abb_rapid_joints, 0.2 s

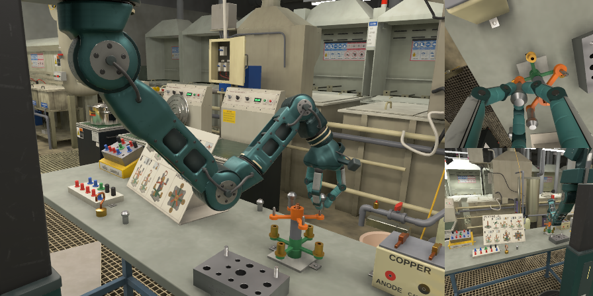R joints 17 34 100 -19 -98 -159, 541 -182 154, 0 -1 -100, -68 73 0, 11, tips 0 -13 152, 13 7 152, -12 7 153. Torso joints 716. Base. Camera -225 -583 491, 70 68 -24, 70 -71 1
MoveAbsJ [17.4,34.1,100.0,-19.0,-97.6,-159.3], vmax, fine, tool0;
g_MoveTo 11.3;
Set_thumb [0.0,-13.5,152.4];
Set_index [12.6,7.3,152.1];
Set_middle [-12.0,6.9,152.5];
Set_torso [715.6];
Set_base [0.0,0.0,0.0];

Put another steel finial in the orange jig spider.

MoveAbsJ [17.4,33.6,99.7,-19.0,-96.8,-159.0], vmax, fine, tool0;
g_MoveTo 0.0;
Set_thumb [0.0,2.2,144.4];
Set_index [-5.3,-3.7,140.2];
Set_middle [6.2,-4.4,141.1];
